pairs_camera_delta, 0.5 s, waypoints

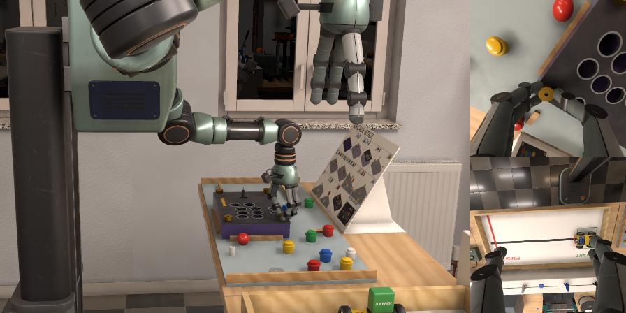R 133 -70 803, -3 97 23, -12 -23 97, 126, tips 0 -75 146, 12 74 147, -12 74 147. L 135 161 1787, -2 97 24, -63 -20 75, 14, tips 0 16 145, 12 -15 146, -12 -15 146. Base. Camera 649, 2 -97 -23

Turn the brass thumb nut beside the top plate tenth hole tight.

R: position x=+0 y=+0 z=+0 | L: position x=+3 y=+0 z=+1 rotation rx=-1.8 ry=+65.4 rz=+15.6 grip=-14 thumb thumb_x=+0 thumb_y=-11 thumb_z=-5 index index_x=+0 index_y=+8 index_z=-3 middle middle_x=+0 middle_y=+8 middle_z=-3 | base forward=+0 left=+0 turn_left=+0.0
